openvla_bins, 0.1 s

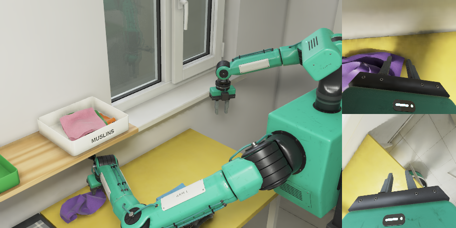R 236 -14 1988, 0 87 49, 98 -10 18, 34. L -288 307 1711, -24 58 78, 86 -24 45, 42. Base. Camera 1907, 0 -87 -49

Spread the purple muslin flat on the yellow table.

128 128 128 128 128 128 80 128 129 129 128 128 128 97 128 128 128
